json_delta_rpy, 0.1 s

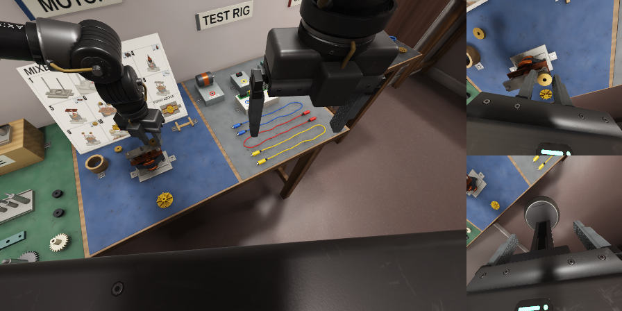R 298 -108 404, 0 0 -100, 0 -100 0, 110. L 492 217 127, 0 0 -100, -16 -99 0, 33. Base. Camera 119 -5 621, 52 -4 -85, -7 -100 0

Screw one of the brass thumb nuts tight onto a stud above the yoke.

{"left": {"position": {"x": -0.4, "y": -0.1, "z": 0.1}, "rotation": {"roll": -0.1, "pitch": 0.0, "yaw": 11.8}}}
